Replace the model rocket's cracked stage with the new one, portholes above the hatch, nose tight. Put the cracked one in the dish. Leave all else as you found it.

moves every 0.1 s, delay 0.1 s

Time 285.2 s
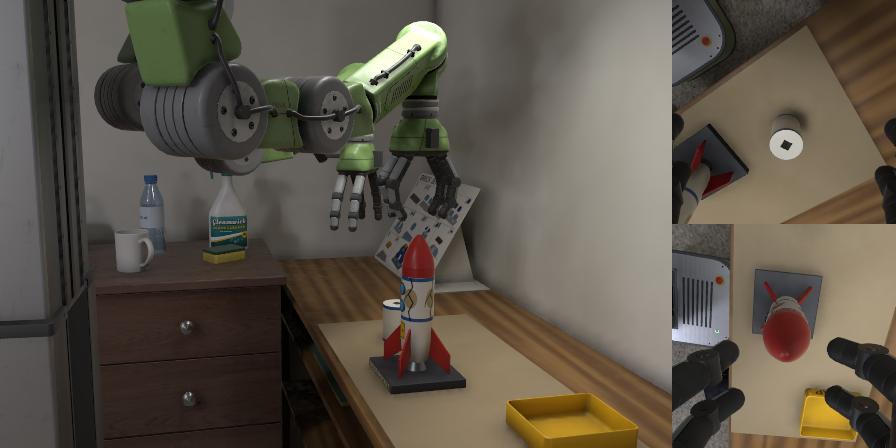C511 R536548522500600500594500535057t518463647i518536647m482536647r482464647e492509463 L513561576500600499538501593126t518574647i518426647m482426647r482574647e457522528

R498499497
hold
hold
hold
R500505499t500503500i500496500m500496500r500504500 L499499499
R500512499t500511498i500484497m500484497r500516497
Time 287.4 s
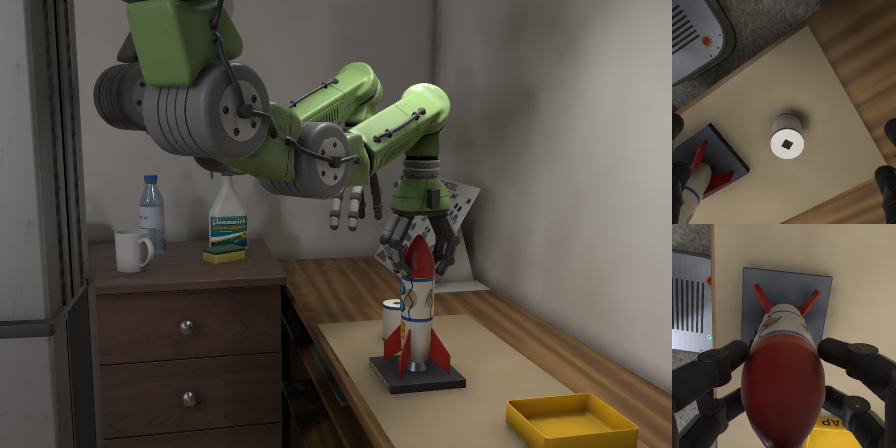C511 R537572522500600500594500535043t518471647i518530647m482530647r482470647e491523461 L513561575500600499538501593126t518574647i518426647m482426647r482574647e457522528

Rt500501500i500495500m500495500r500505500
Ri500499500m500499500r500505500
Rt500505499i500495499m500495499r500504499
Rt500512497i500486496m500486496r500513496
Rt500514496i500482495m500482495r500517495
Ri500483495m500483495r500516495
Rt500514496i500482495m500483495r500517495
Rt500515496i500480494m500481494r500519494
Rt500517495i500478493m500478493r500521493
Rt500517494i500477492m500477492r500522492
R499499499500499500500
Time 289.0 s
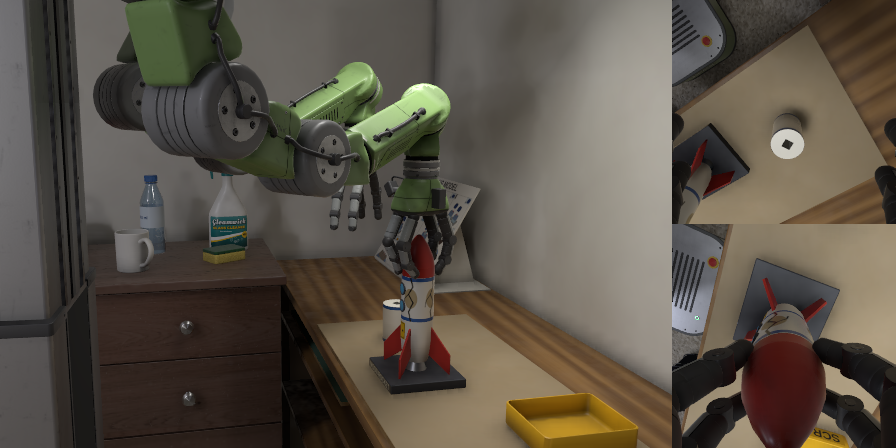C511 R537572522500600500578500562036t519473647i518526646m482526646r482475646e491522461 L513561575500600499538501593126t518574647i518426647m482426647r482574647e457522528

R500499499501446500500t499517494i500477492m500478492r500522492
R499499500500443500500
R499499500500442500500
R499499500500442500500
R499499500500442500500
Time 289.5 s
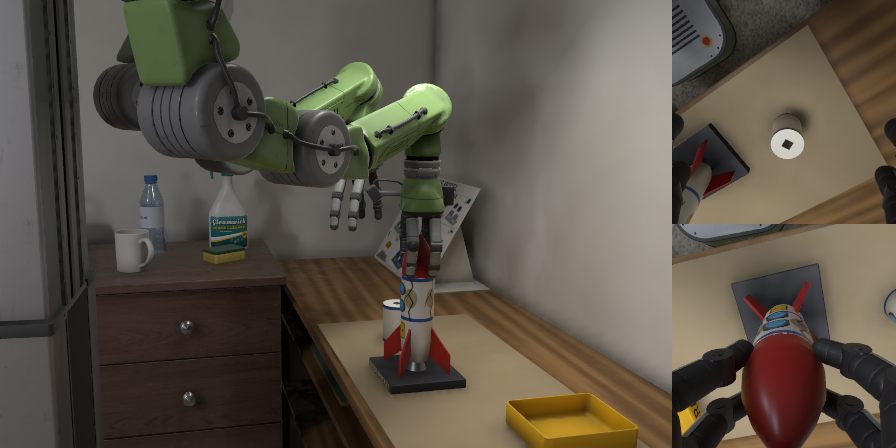C511 R537572522499600500486500599036t519474646i518526646m482525646r482475646e491519461 L513561575500600499538501593126t518574647i518426647m482426647r482574647e457522528

R499499500500442500500
R499499499500442500500
R499499499500442500500
R499499499500442500500
R498499499501442500500
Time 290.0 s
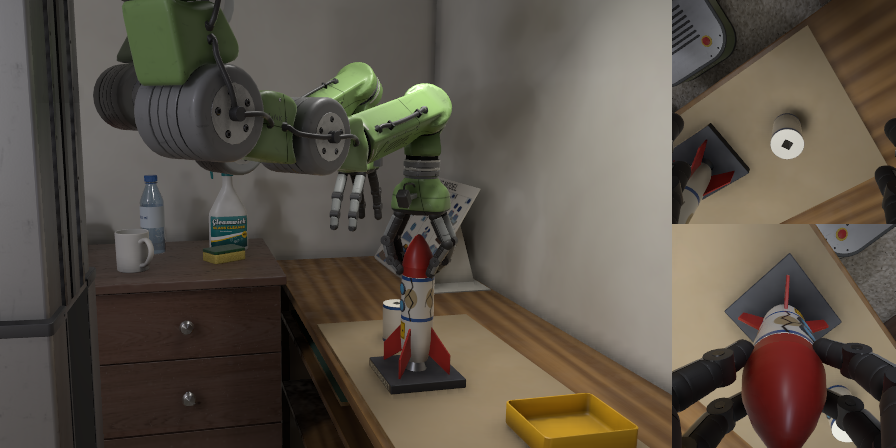C511 R537572522499600500405500532036t519474646i518526646m482525646r482476646e491516461 L513561575500600499538501593126t518574647i518426647m482426647r482574647e457522528

R498499499501442500500
R499499499500442500500
R499499499500442500500
R499499498500442500500
R499499498500442500500
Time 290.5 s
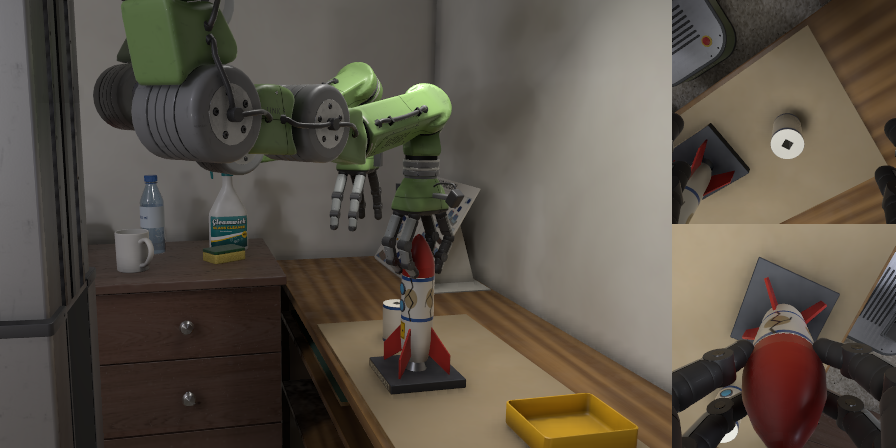C511 R537572522499600500428499430036t519474646i518526646m482526646r482476646e491512461 L513561575500600499538501593126t518574647i518426647m482426647r482574647e457522528

R499499498501442500500
R499499498501442500500
R499499498500442500500
R499499498500442500500e500500500
R500499498500442500500
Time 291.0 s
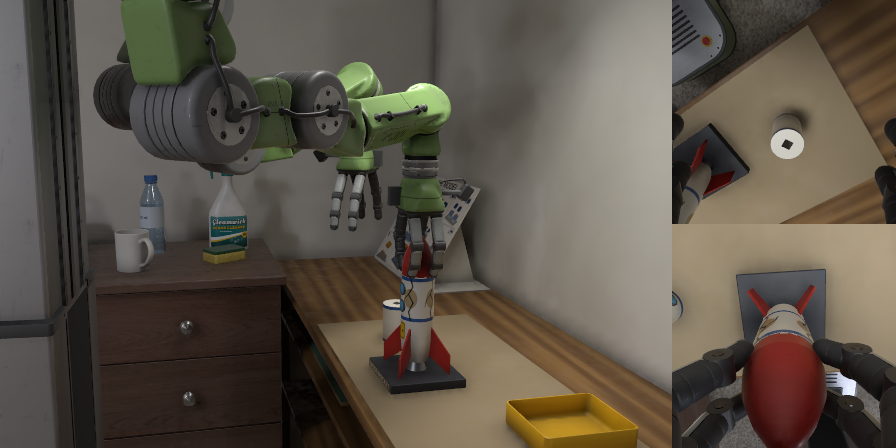C511 R537572522500600499530500405036t519474646i518526646m482525646r482476646e490508460 L513561575500600499538501593126t518574647i518426647m482426647r482574647e457522528

R500499498500443500500e501501500
R500499499500443500500
R500499499500444500500e501498500
R500499499500454500500e501502500 Le501499501
R500499499500468500500
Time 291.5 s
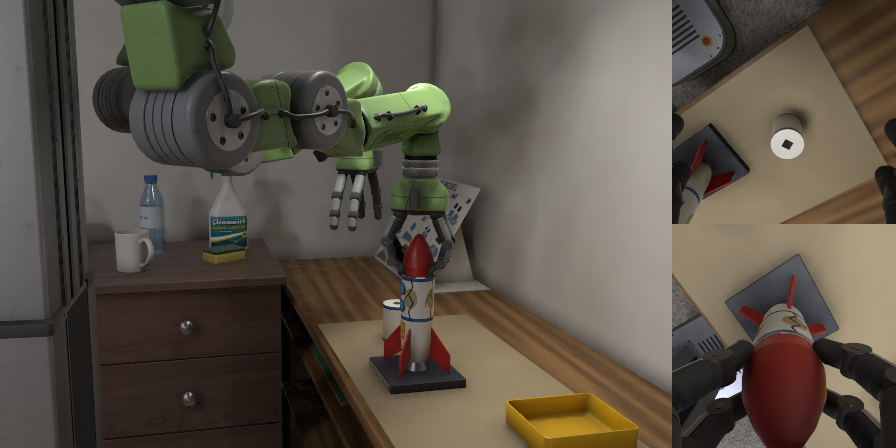C511 R537572522500600500598500479036t519474646i518526646m482525646r482476646e490508460 L513561575500600499538501593126t518574647i518426647m482426647r482574647e457523528

R500499499500483500500
hold
hold
R500499499500502500500t500513496i500482494m500483494r500516495
R500499499500504500500t500504499i500494499m500494499r500506499
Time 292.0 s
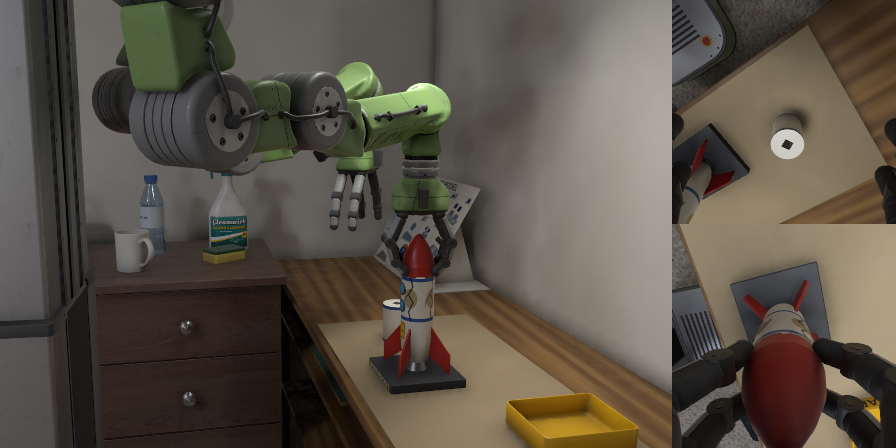C511 R537572522500600500600500500036t519474646i518526646m482525646r482476646e490508460 L512561575500600499538501593126t518574647i518426647m482426647r482574647e457522528

R499499499500507500500t500499500i500501500m500501500r500499500
R499499499500511500500t500499500r500499500
R499499499500519500500t500499500i500502500m500502500r500499500
R499499499500529500500t500498500i500502500m500502500r500498500
R499499499501542500500t500496500i500505500m500505500r500495500
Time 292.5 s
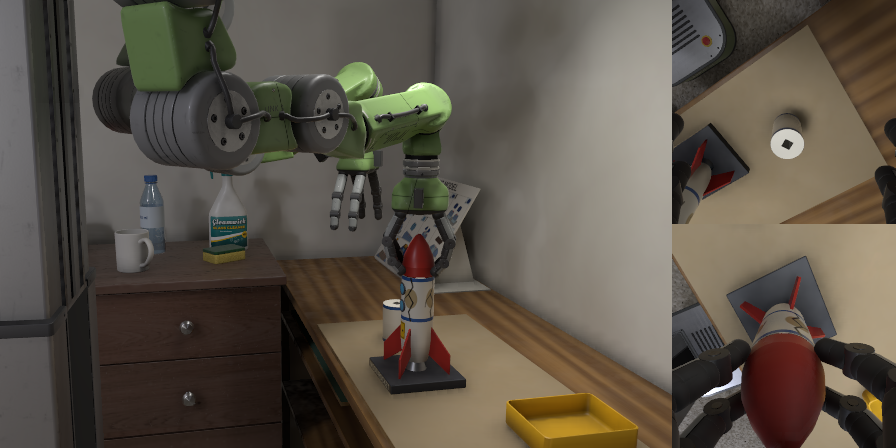C511 R537572522500600500597500476041t519471647i518528647m482528647r482473646e491509460 L513561575500600499538501593126t518574647i518426647m482426647r482574647e457522528

R499499499501552500500t500495500i500505500m500505500r500494500
R499500499500557500500t500497500r500494500
R499500499500558500500r500497500
R499500499500557500500r500499500
R499499499500557500500r500501500
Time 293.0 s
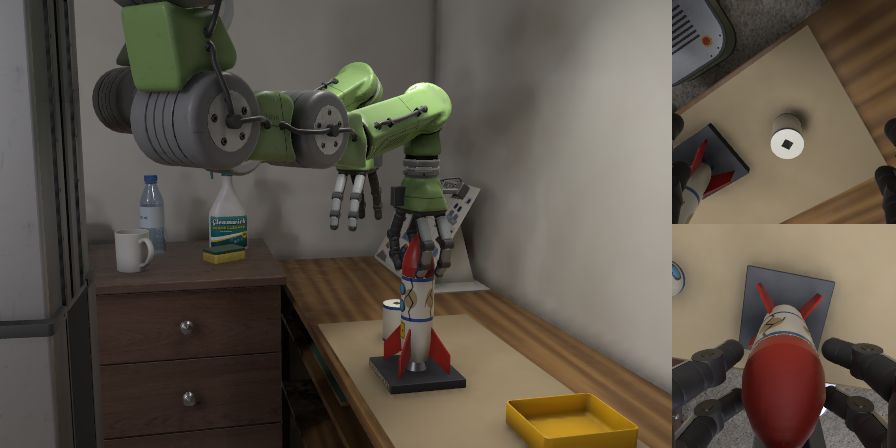C511 R537572522500600500532500405050t519466647i518533647m482533647r482466646e491514460 L513561575500600499538501593126t518574647i518426647m482426647r482574647e457522528

R499499499500558500500
R499499499500558500500
R500499499500557500500
R499499499500557500500
R499500499499557500500
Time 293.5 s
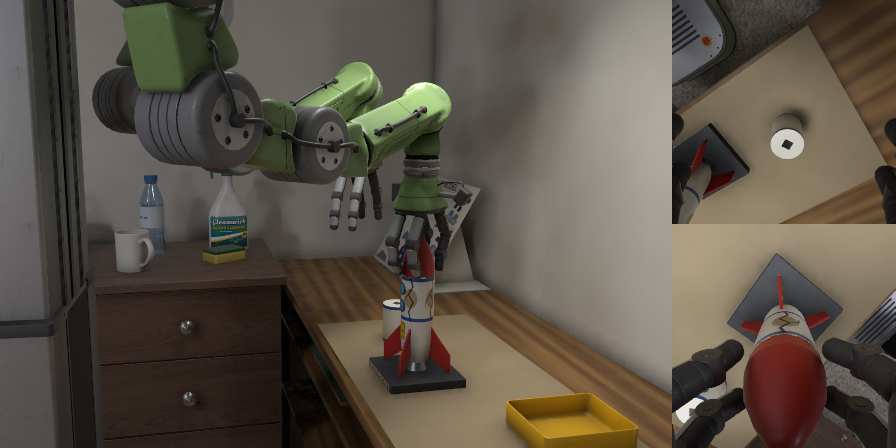C511 R537572522500600500431500428050t519466647i518533647m482533647r482467646e491518461 L513561575500600499538501593126t518574647i518426647m482426647r482574647e457522528

R499500499500557500500
R499499499500558500500e501502501
R499499498500558500500
R499499499500557500500
R499500499500557500500
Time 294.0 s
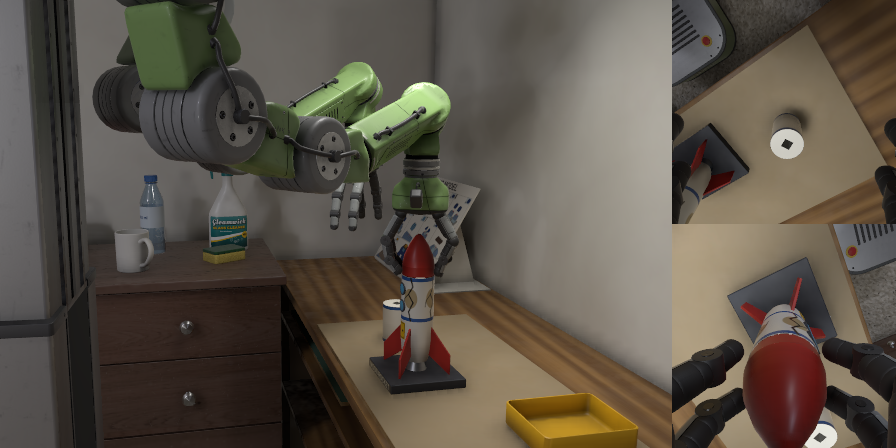C511 R537572522500600500404500529050t519466647i518533647m482533647r482467646e491521461 L513561575500600499538501593126t518574647i518426647m482426647r482574647e457522528

R500499499500557500500
R499499499500558500500
R499499499500558500500
R499499499500557500500
R499500498500557500500
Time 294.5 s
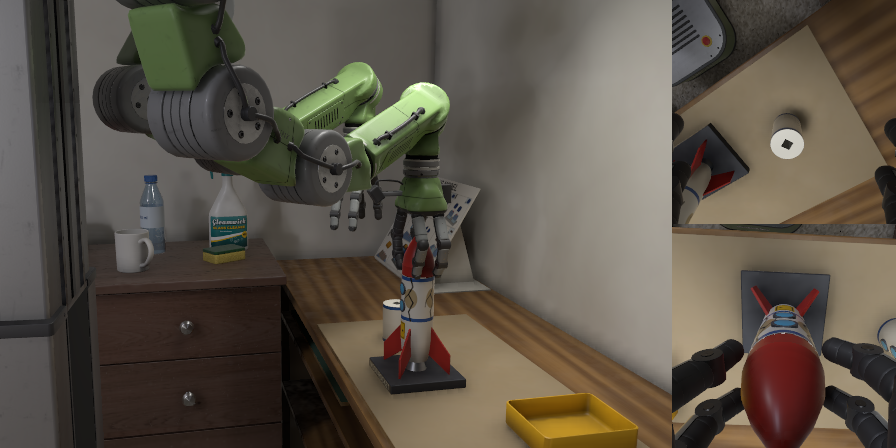C511 R537572522500600500481500598050t519466647i518533647m482533647r482467646e492525462 L513561575500600499538501593126t518574647i518426647m482426647r482574647e457522528

R499499499500555500500
R499499499500545500500
R499499499500532499500
R499499498500517500500
hold
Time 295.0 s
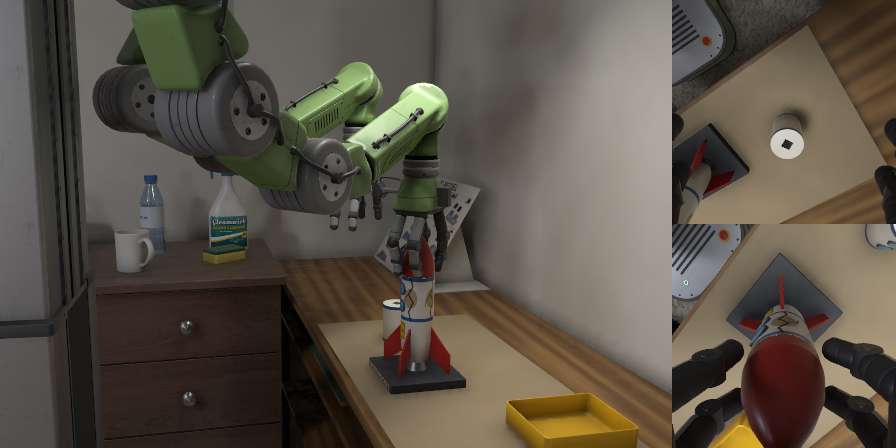C511 R537572522500600500559500581050t519466647i518533647m482533647r482467646e492528462 L513561575500600499538501593126t518574647i518426647m482426647r482574647e457522528

hold
R499500499
Rt500503500i500497500m500497500r500503500
R499499499500498499500t500505500i500495500m500495500r500505500
R499499499500495499500
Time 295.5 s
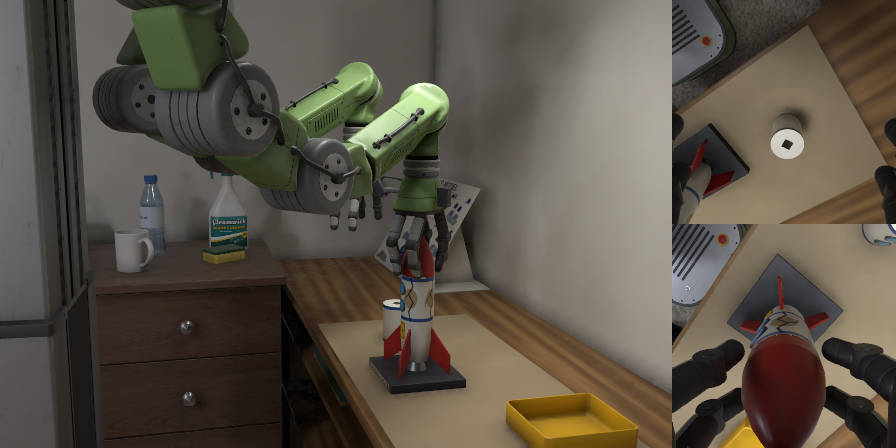C511 R537572522500600500560500580048t519468647i518532647m482532647r482468646e492528462 L513561575500600499538501593126t518574647i518426647m482426647r482574647e457522528

R499499499500492500500t500505500i500495500m500495500r500505500
R499499499500489500500t500505500i500495500m500495500r500505500
R500499499501480500500t500505500i500495500m500495500r500500501
R500499499501470500500t500502499i500496499m500496499r500504499
R499500498500458500500t499509497i500488496m500488496r500514496
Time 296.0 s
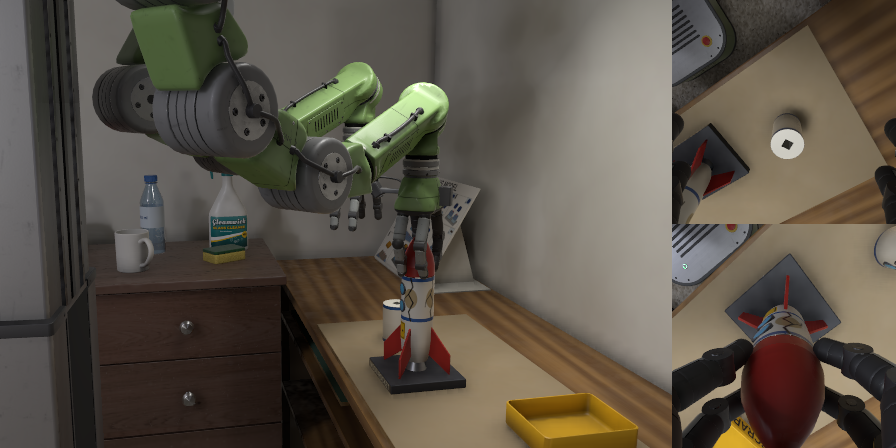C511 R537572522500600500536500593038t519473647i518527647m482526647r482471647e492528462 L513561575500600499538501593126t518574647i518426647m482426647r482574647e457522528

R499500498500448500500t499514495i500480493m500481493r500523492
R500499499500444500500t499516495i500477492m500478492r500523492
R500498499500443500500t500516495i500477492m500478492r500523492
R500498499500442500500
R500498499500443500500m500478493
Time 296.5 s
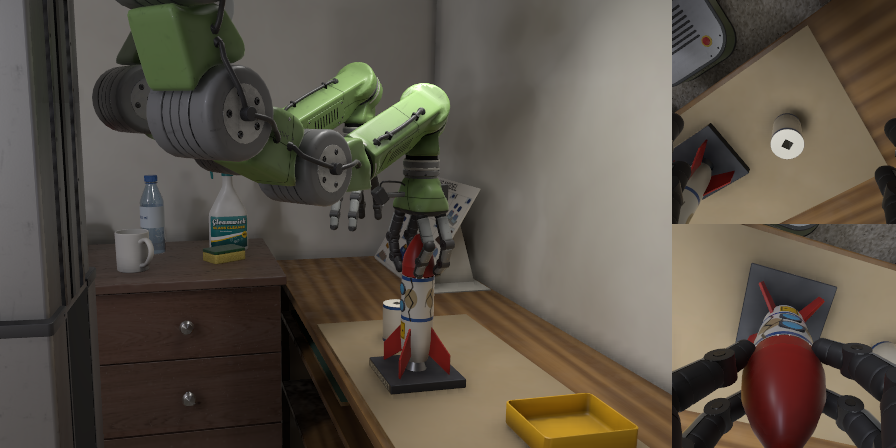C511 R537572522499600500441500581035t519475646i518526646m482525646r482474646e492525462 L513561575500600499538501593126t518574647i518426647m482426647r482574647e457522528

R500498499500443500500
R499498499501443500500e499490499
R499498499501443500500
R499499499500443499500
R499498499500442499500
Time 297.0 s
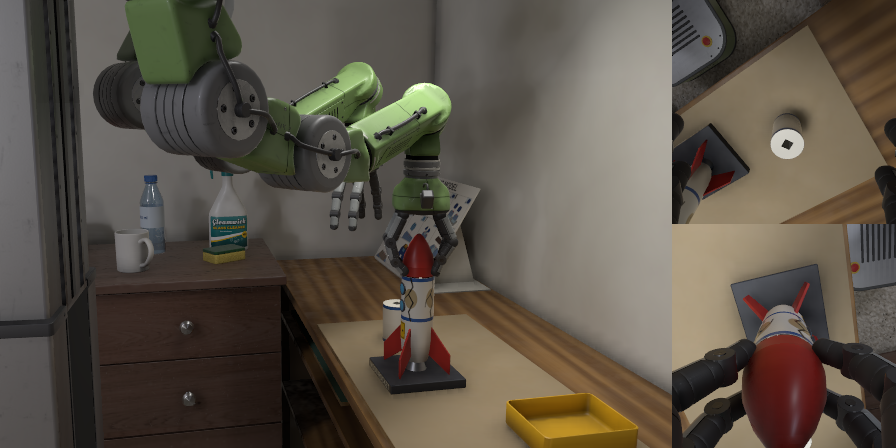C511 R537572522499600500401499486035t519475646i518526646m482525646r482474646e491521461 L513561575500600499538501593126t518574647i518426647m482426647r482574647e457522528

R500498499500442500500
R500498499500443500500
R499498499501443500500
R499498499501443500500
R499498499500443500500
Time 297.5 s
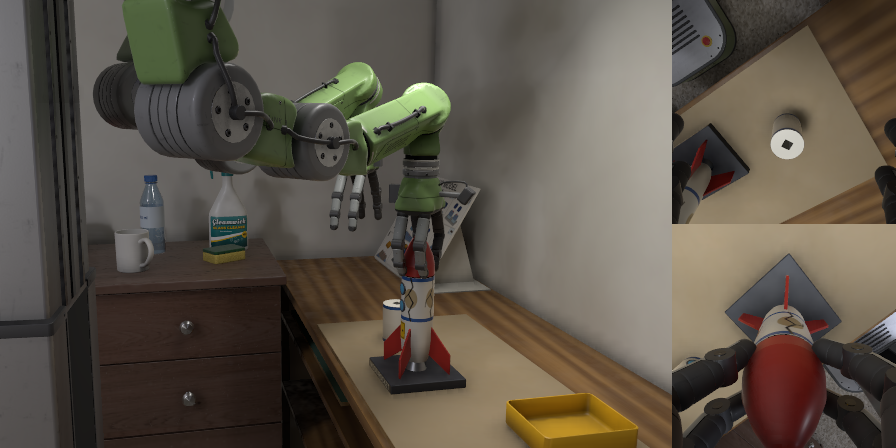C511 R537572522500600500466500406034t519475646i518526646m482525646r482474646e491517461 L513561575500600499538501593126t518574647i518426647m482426647r482574647e457522528

R499498499500443500500
R499498499500443500500
R499498499500442500500
R499498499500442500500
R499498499501443500500
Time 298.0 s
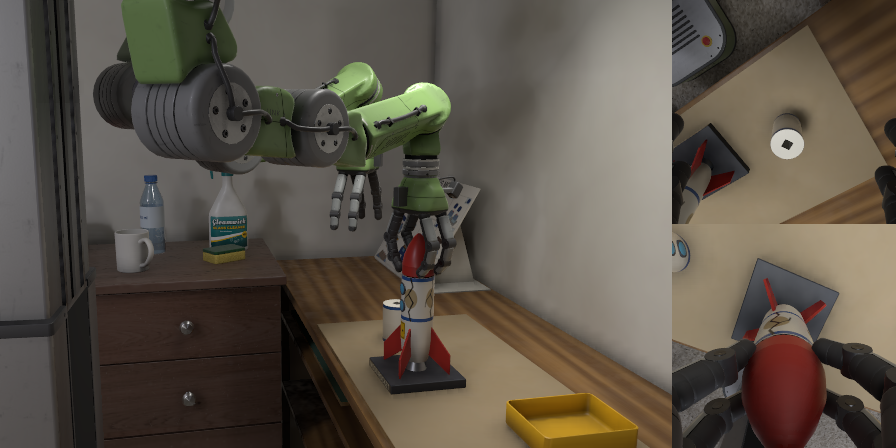C511 R537572522500600499568499427034t519475646i518526646m482525646r482474646e491513460 L513561575500600499538501593126t518574647i518426647m482426647r482574647e457522528

R499498499501445500500
R499498499500455500500
R499498499500468500500
R499498499500483500500
hold
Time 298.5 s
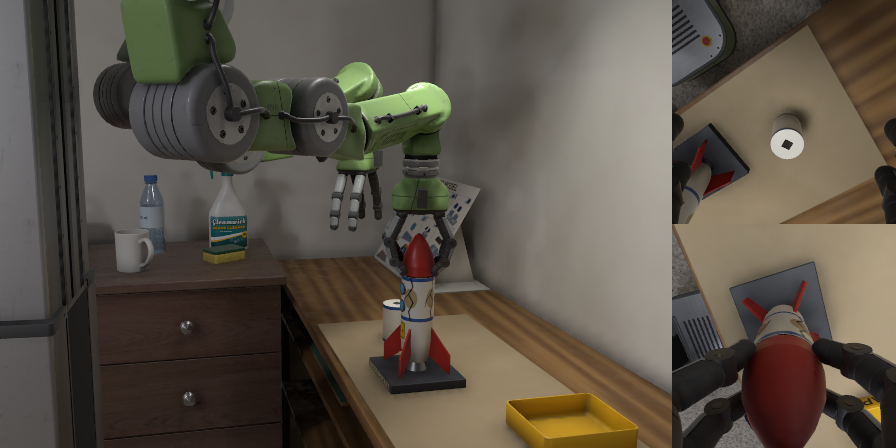C511 R537572522500600500600500499034t519475646i518526646m482525646r482474646e490510460 L513561575500600499538501593126t518574647i518426647m482426647r482574647e457522528

hold
R499499499500502500500t499511497i500482495m500483495r500517495
R499499499500504500500t500504499i500494499m500494499r500506499
R499498499500507500500t500499500i500501500m500501500r500499500
R499499499500510500500t500499500i500501500m500501500r500499500
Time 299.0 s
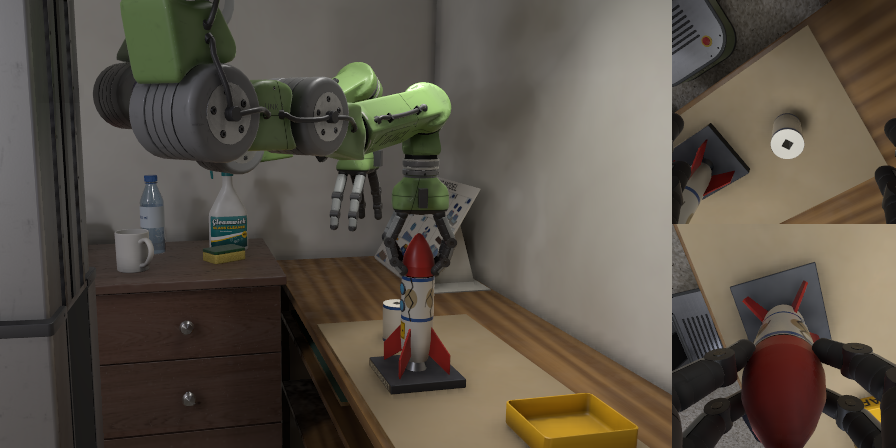C511 R537572522500600500600500497036t519474646i518526646m482526646r482473646e490509460 L513561575500600499538501593126t518574647i518426647m482426647r482574647e457522528

R499499499500519500500t500498500i500502500m500501500r500498500
R499499499500530500500t500498500i500502500m500502500r500498500
R499500498500542500500t500495500i500505500m500505500r500495500
R499500498500552500500t500495500m500505500r500495500
R499499499500556500500
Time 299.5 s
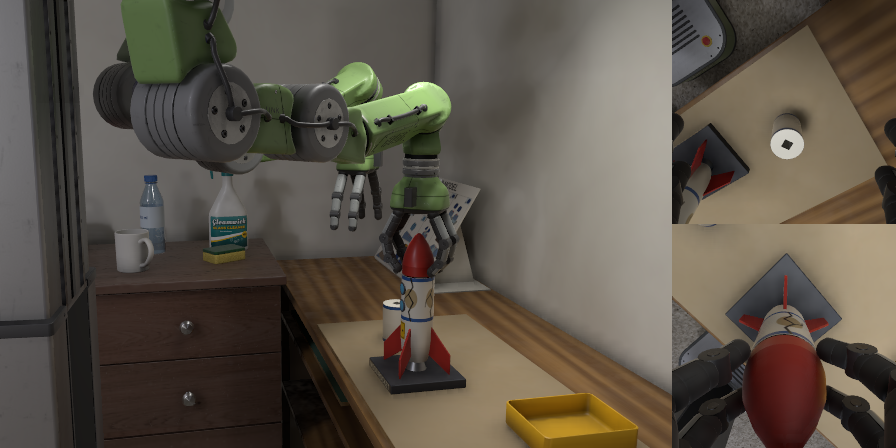C511 R537571522500600500583500444044t519470646i518530647m482531647r482469646e491511460 L513561575500600499538501593126t518574647i518426647m482426647r482574647e457522528

R499499499500557500500r500499500
R500499499500558500500
R500499499500558500500t499500500
R499499498500557499500
R499500498500557499500
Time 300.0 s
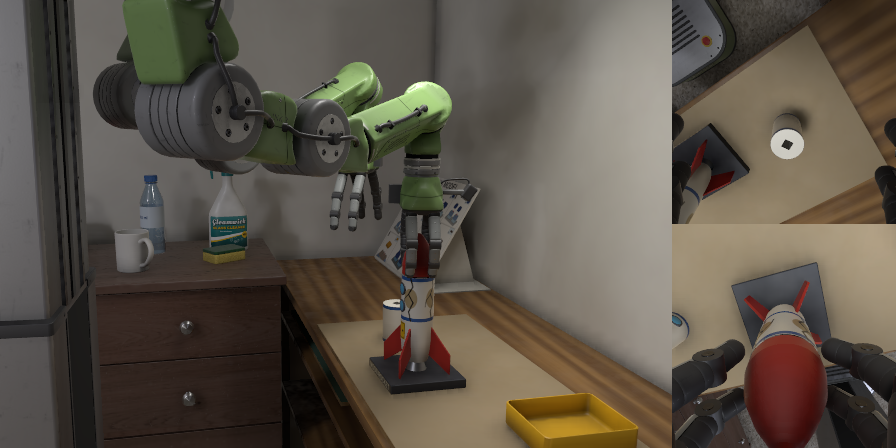C511 R537571522500600500489500401049t519467646i518533646m482533647r482467646e491516461 L513561575500600499538501593126t518574647i518426647m482426647r482574647e457522528

R498500499500558500500
R499499499500558500500
R499499499500557500500
R499500499500557500500
R500500499500557500500
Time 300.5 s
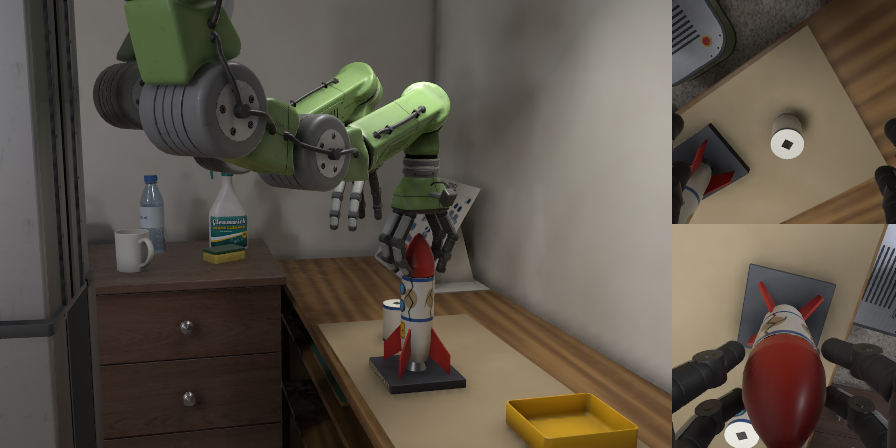C511 R537572522500600500407500464049t518467646i518533646m482533647r482467646e491521461 L513561575500600499538501593126t518574647i518426647m482426647r482574647e457522528

R499499499500557500500
R499499498500558500500
R499499499500558500500
R499499499500557500500
R499499499500557500500
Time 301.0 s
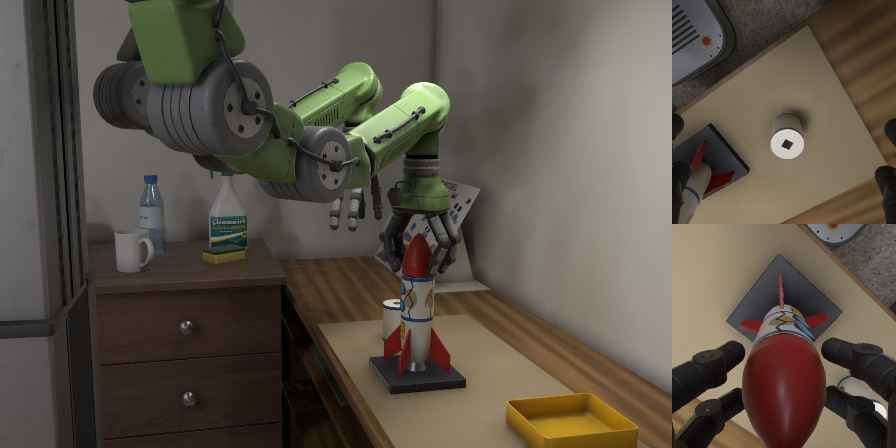C511 R537572522500600500425500566049t518467646i518533646m482533647r482467646e492524462 L513561575500600499538501593126t518574647i518426647m482426647r482574647e457522528

R499499499500558500500
R499499498500557500500
R500499499500557499500
R500500499500556500500
R499499499501545500500
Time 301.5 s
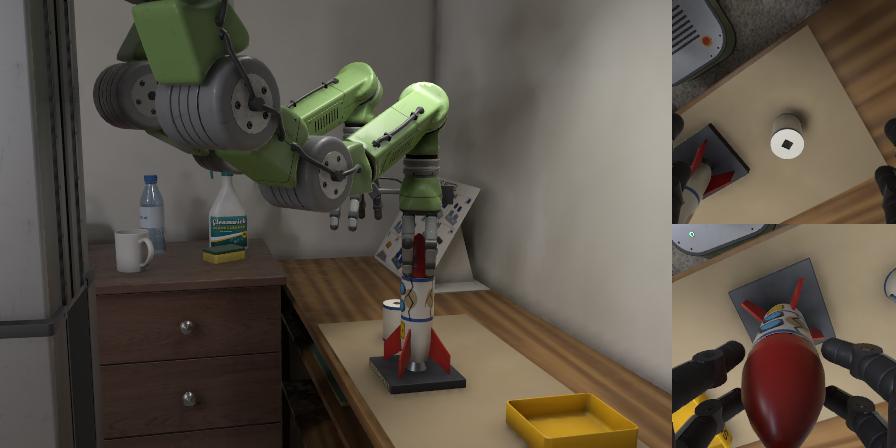C511 R537572522500600500524500597049t518467646i518533646m482533647r482467646e492527462 L513561575500600499538501593126t518574647i518426647m482426647r482574647e457522528

R499499498500531500500
R499499498500517500500
R499499499
hold
hold
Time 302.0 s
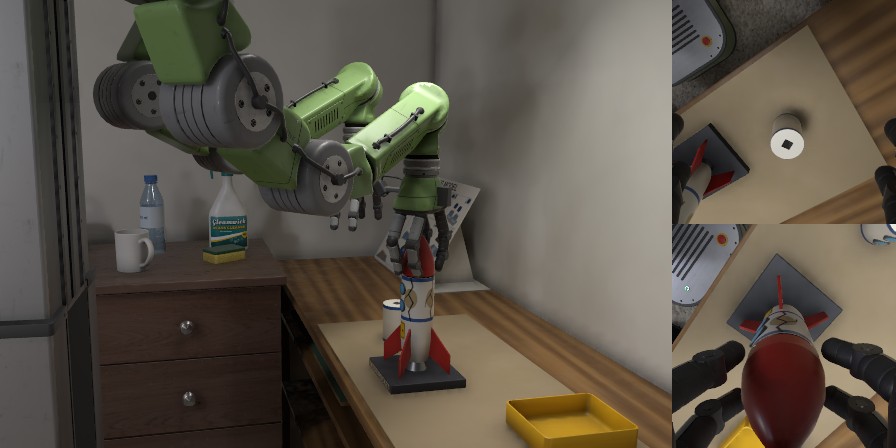C511 R537571522500600500560500580049t518467646i518533646m482533647r482467646e492529462 L513561575500600499538501593126t518574647i518426647m482426647r482574647e457522528

R499499499500498500500t500502500i500497500m500497500r500502500
R499499499500495500500t500505500i500495500m500495500r500505500
R499499499500492500500
R499500498500488500500t500505500i500495500m500495500r500505500
R499500498500480500500t500501500i500495500m500495500r500505500
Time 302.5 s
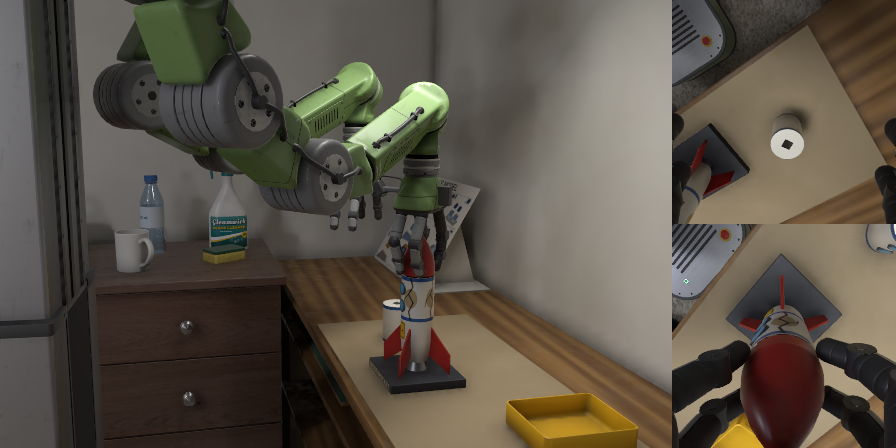C511 R537571522500600500552500585041t518471646i518529647m482529647r482470646e492528462 L513561575500600499538501593126t518574647i518426647m482426647r482574647e457522528

R499499499500471500500t500499500i500499500m500495500r500499500
R499499499500458500500t500503499i500495499m500495499r500504499
R499499498500448500500t500510497i500487496m500488496r500513496
R499499498501444500500t500516495i500480493m500481493r500522493
R500499499501443500500t500517495i500477492m500477492r500524492
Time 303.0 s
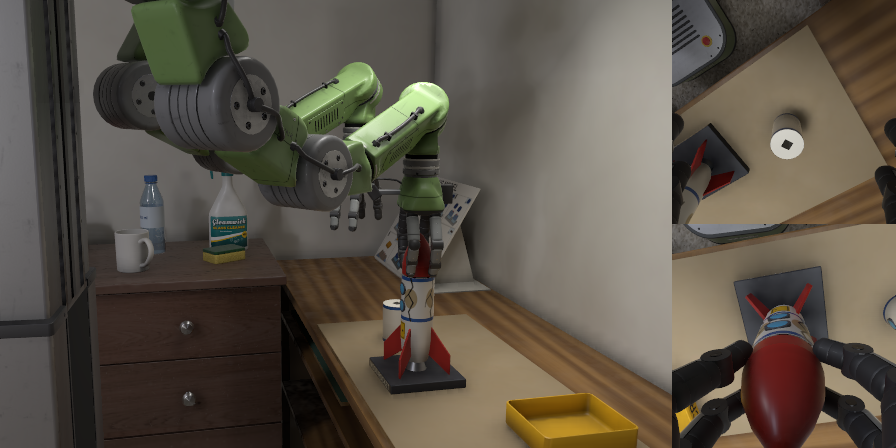C511 R537572522500600500481500598037t518473646i518526646m482526646r482472646e492527462 L513561575500600499538501593126t518574647i518426647m482426647r482574647e457522528

R500499499500442500500r500523493
R499498499500442500500
R499498499500443500500i500477492r500521493
R499498499500443500500
R499498499501443500500
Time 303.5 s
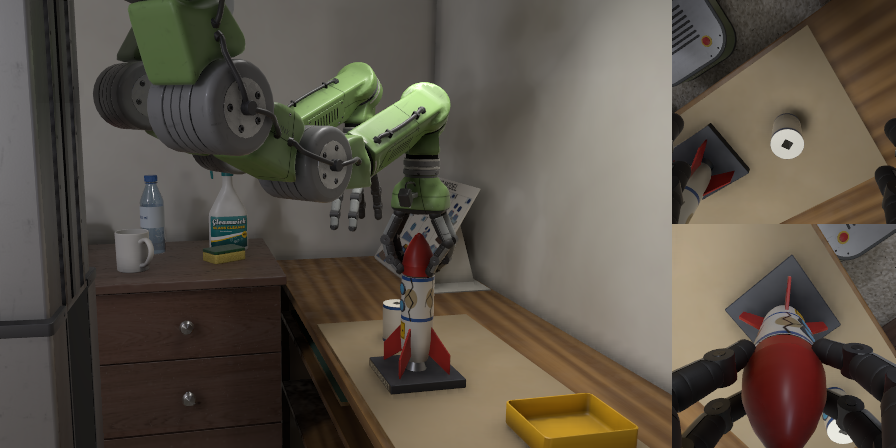C511 R537572522499600499404500529035t519475646i518526646m482526646r482474646e492524462 L513561575500600499538501593126t518574647i518426647m482426647r482574647e457522528

R499498499501443500500
R499498499500443500500
R499498499500442500500
R499498499501442500500
R499498499501443500500
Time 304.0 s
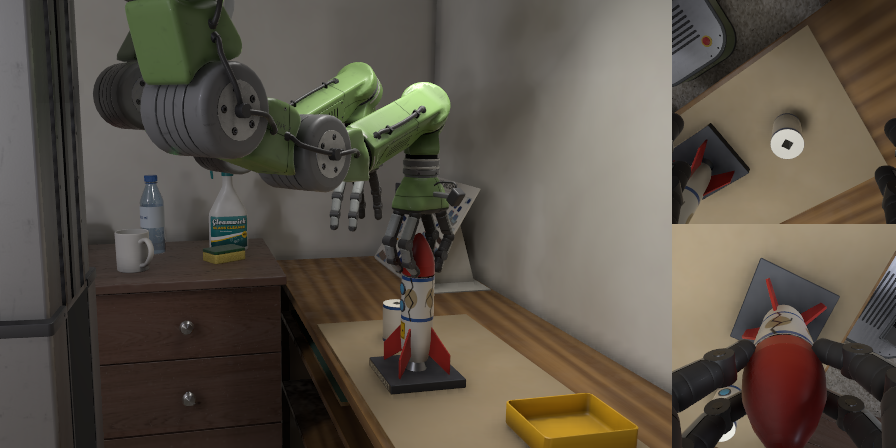C511 R537572522500600499430499428035t519475646i518526646m482526646r482474646e491521461 L513561575500600499538501593126t518574647i518426647m482426647r482574647e457522528

R499498499500443500500
R499498499500443500500
R499498499500443500500
R499498499500443500500
R499498499500442500500
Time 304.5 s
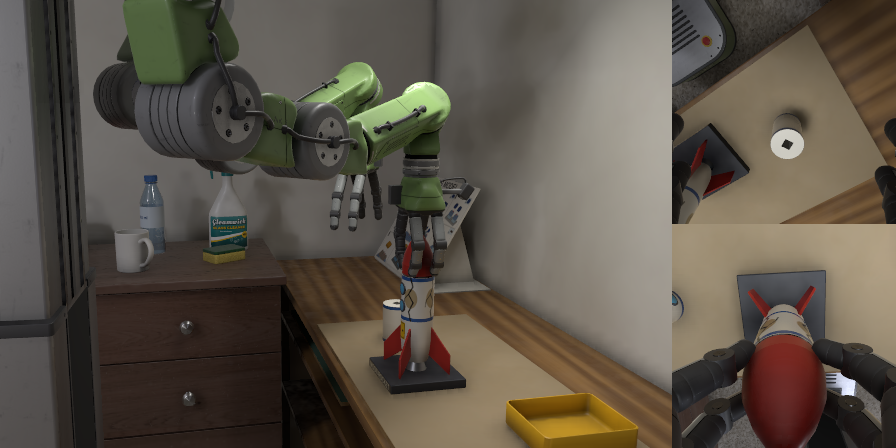C511 R537571522500600500530500405035t519475646i518526646m482526646r482474646e491517461 L513561575500600499538501593126t518574647i518426647m482426647r482574647e457522528

R499498499500443500500
R499498499500443500500
R499498499500445500500
R499498499500455500500
R499498499500468500500
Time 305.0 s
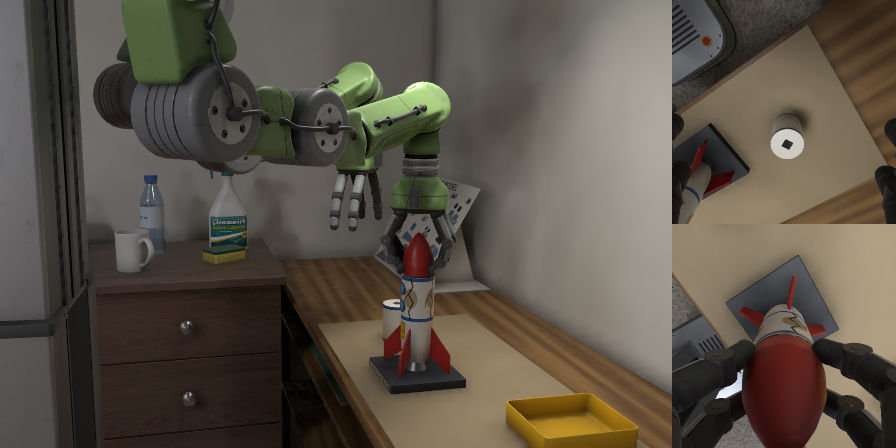C511 R537571522500600500598500479035t519475646i518526646m482526646r482474646e490513460 L513561575500600499538501593126t518574647i518426647m482426647r482574647e457522528

R499498499500483500500
Rt499509498i501484496m501485496r501514497
Ri501484496m501485496r501514497
Ri501484495m501485495r501514496
R499499499500500500500i501484495m501485495r501515496
hold
R499499499500501500500t500505499i501492498m501492498r501508498
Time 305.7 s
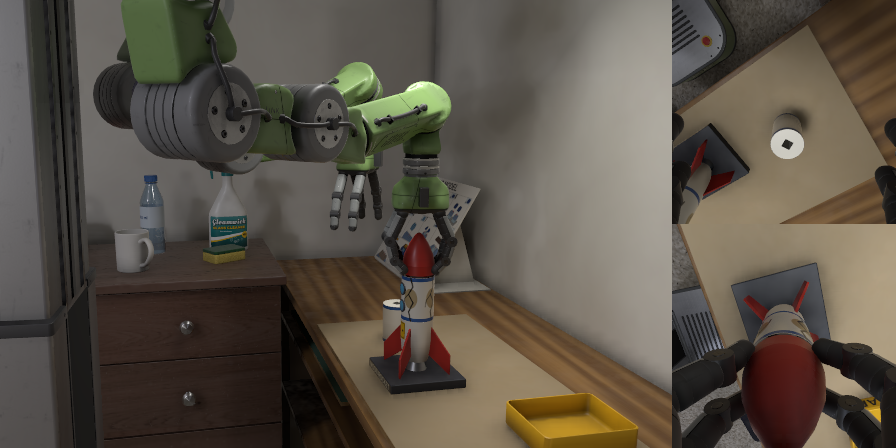C511 R537571522500600500600500501035t519474646i518526646m482526646r482473646e491512460 L513561575500600499538501593126t518574647i518426647m482426647r482574647e457522528

R499499499500503500500t500501500i500500501m500500501r500501500
R499499499500505500500t500499500i500501500m500501500r500499500
R499499499500507499500t500498500i500501500m500501500r500498500
R499499499500514499500t500498500i500502500m500502500r500498500
R499500499500524500500t500497500i500502500m500502500r500498500
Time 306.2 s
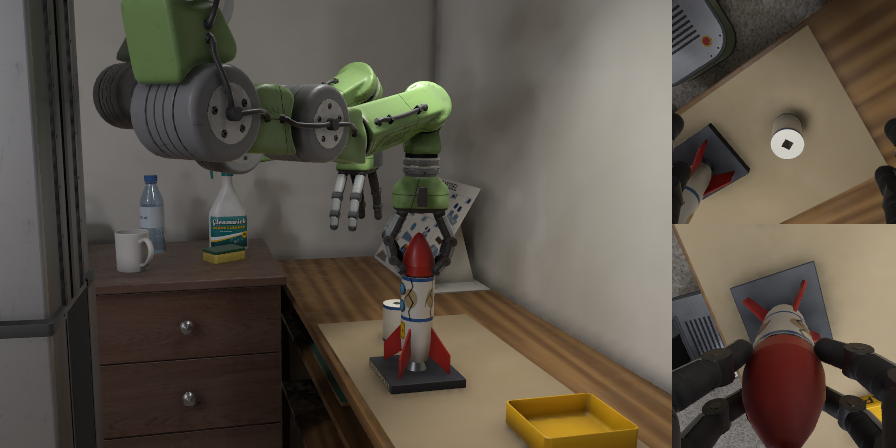C511 R537571522500600500600500493039t519472646i518528647m482528647r482471647e491512460 L513561575500600499538501593126t518574647i518426647m482426647r482574647e457522528

R499500499500536500500t500496500i500505500m500505500r500496500
R499499498500548500500i500504500
R499499498500555500500t500497500
R499499499500557500500r500499500
R499499499500557500500
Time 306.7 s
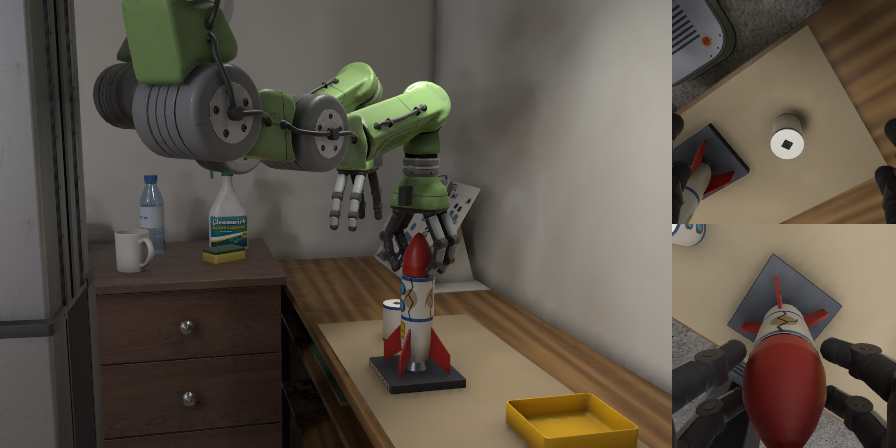C511 R537571522500600500569500428048t519468646i518532647m482533647r482467646e491515461 L513561575500600499538501593126t518574647i518426647m482426647r482574647e457522528

R499499499500557499500
R499500499500558499500
R499499499500558500500
R500499499500557500500
R500499498500557500500
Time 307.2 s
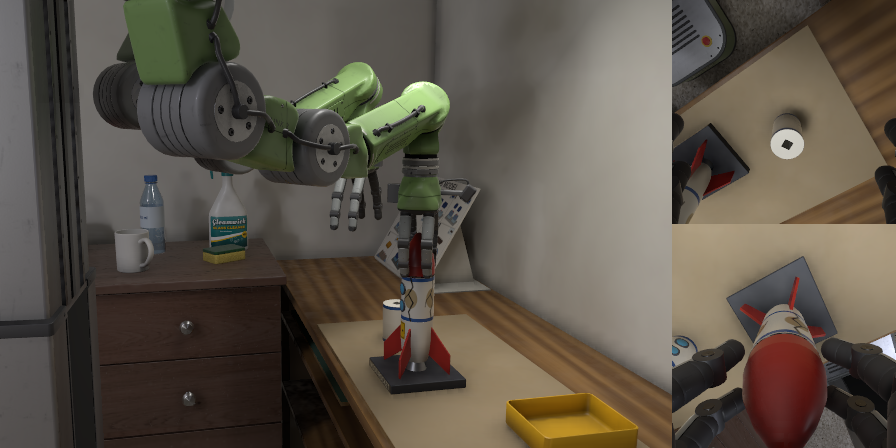C511 R537571522500600500467500405049t519467646i518533647m482533647r482467646e491519461 L513561575500600499538501593126t518574647i518426647m482426647r482574647e457522528

R499500498500557500500
R499499499500557500500
R499499499500558500500
R499499499500558500500
R499500499500557500500
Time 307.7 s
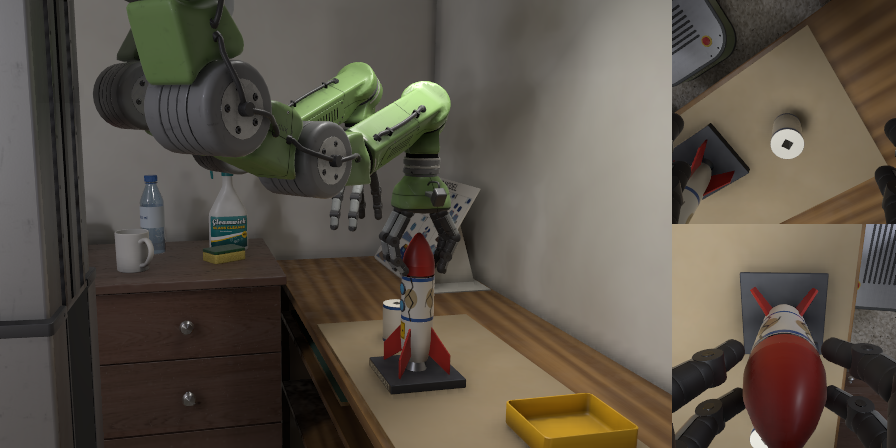C511 R537571522500600500401500485049t519467646i518533647m482533647r482467646e492523462 L513561575500600499538501593126t518574647i518426647m482426647r482574647e457522528

R499500499500557500500
R499499499500557500500
R499499498500558500500
R499499498500558500500
R499499499500557500500
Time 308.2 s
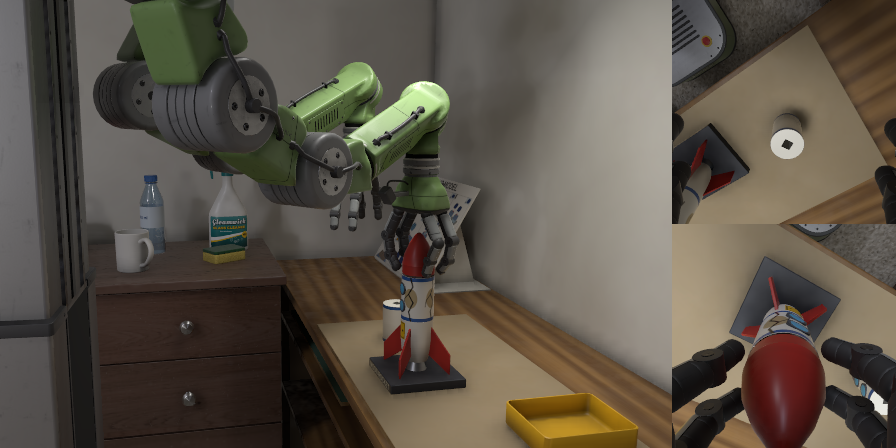C511 R537571522500600500441500581049t519467646i518533647m482533647r482467646e492527462 L513561575500600499538501593126t518574647i518426647m482426647r482574647e457522528

R499500499500557500500
R499499499500557500500
R499499499500551500500
R500499499500539500500
R499499498500524500500
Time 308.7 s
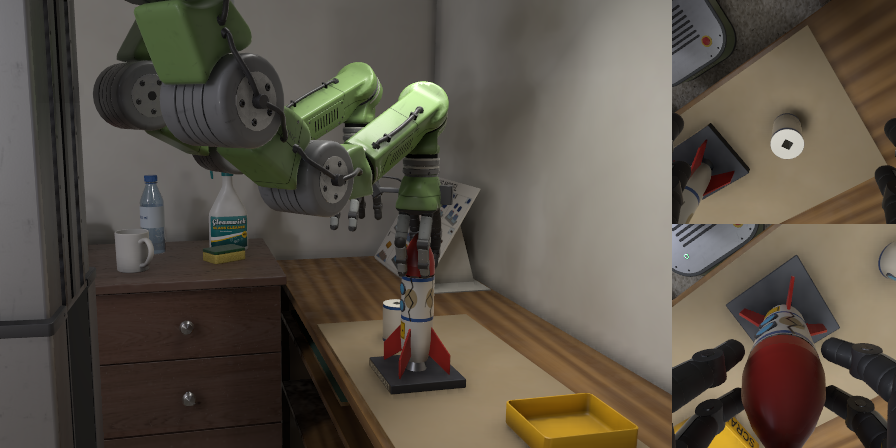C511 R537571522500600500541500591049t519467646i518533647m482533647r482467646e492529462 L513561575500600499538501593126t518574647i518426647m482426647r482574647e457522528

R499499498500510500500
hold
hold
hold
R499499499500498499500t500505500i500495500m500495500r500505500
R499499499500496499500
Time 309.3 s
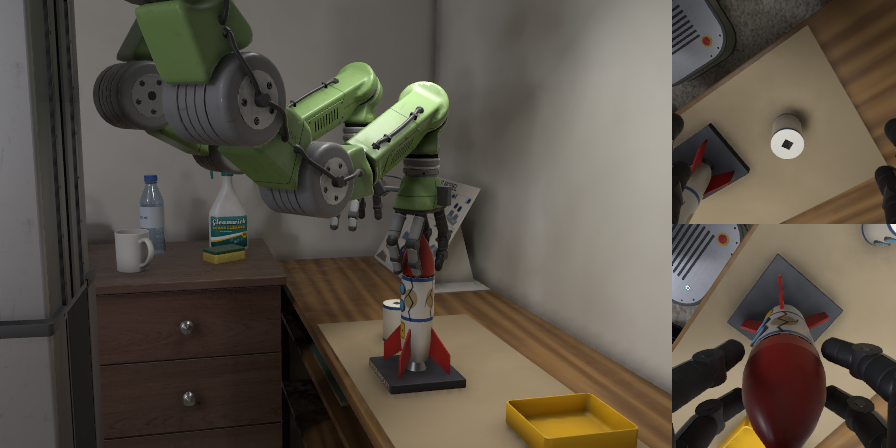C511 R537571522500600500559500580049t519467646i518533647m482533647r482467646e492529463 L513561575500600499538501593126t518574647i518426647m482426647r482574647e457522528

R499499499500492500500i500495500m500495500r500505500
R499499499500488500500t500505500i500495500m500494500r500505500
R499499499500480500500t500505500i500495500m500494500r500500501
R499500499500470500500t500502499i500496499m500496499r500504499
R499500498500458500500t499508497i500488496m500487496r500513496
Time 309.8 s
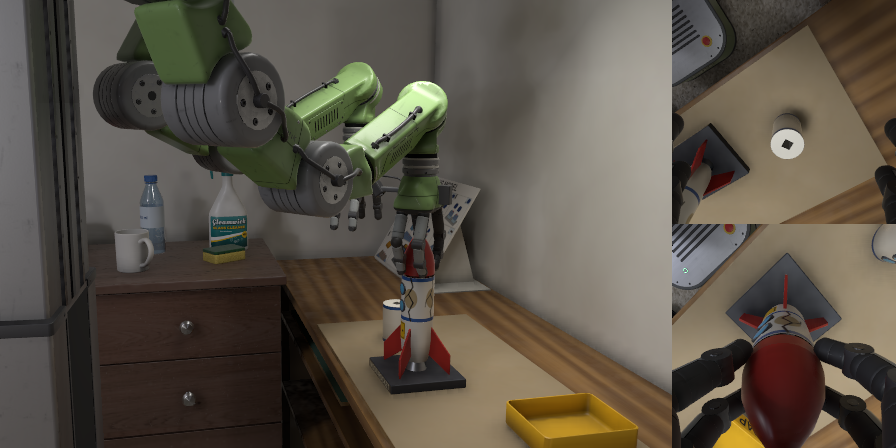C511 R537571522500600500542500591038t519473647i518527647m482528647r482471647e492529463 L513561575500600499538501593126t518574647i518426647m482426647r482574647e457522528

R499500498500448501500t499514495i500480493m500480493r500522493
R500499499500444501500t499515495i500478492m500477492r500523492
R500499499500443500500t500515495i500478492m500477492
R499498499501443500500i500478493
R499498499501443500500
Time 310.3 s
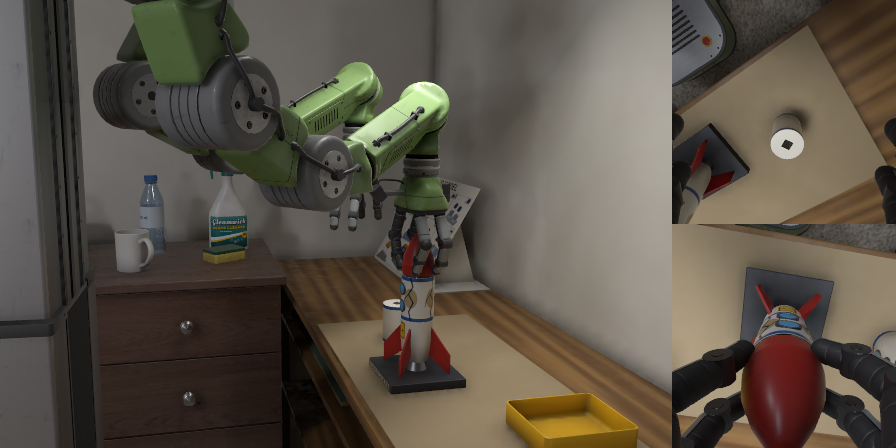C511 R537571522500600500450500587035t519474646i518525646m482526646r482474646e492527462 L513561575500600499538501593126t518574647i518426647m482426647r482574647e457522528

R500498499500443500500r500522493
R500498499500442500500
R499498499500442500500
R499498499501443500500
R500498499501443500500
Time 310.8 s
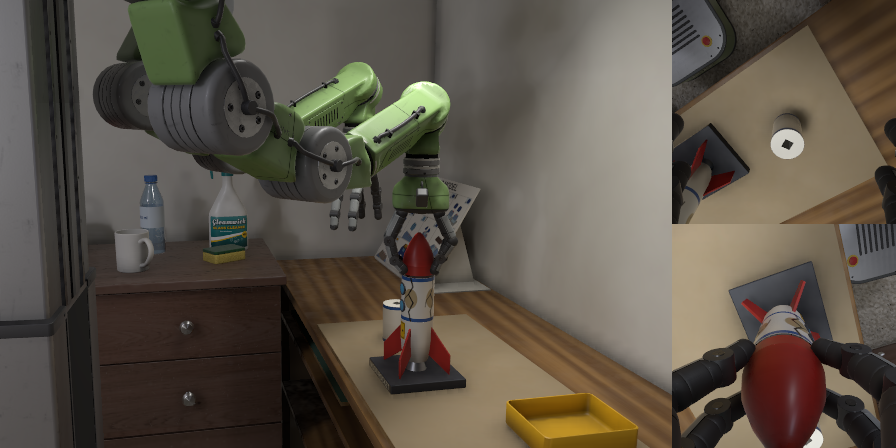C511 R537571522499600499400499496034t519475646i518525646m482526646r482474646e492524462 L513561575500600499538501593126t518574647i518426647m482426647r482574647e457522528

R500498499500443499500
R499498499500443499500
R499498499500443500500
R500498499500443500500
R499498499500442500500
